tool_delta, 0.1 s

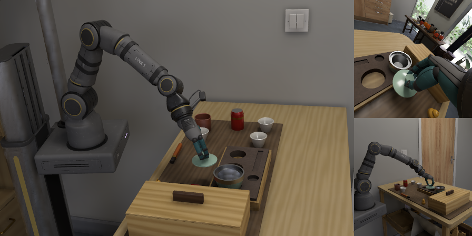R 22 647 1134, 29 96 4, 14 0 -99, 13, tips 12 26 105, 19 52 106, 3 51 105. Base. Camera 767, -4 42 91, 100 8 0

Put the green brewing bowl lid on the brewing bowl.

R543548493500501501487t503515495i499489496m500496498 B500500500
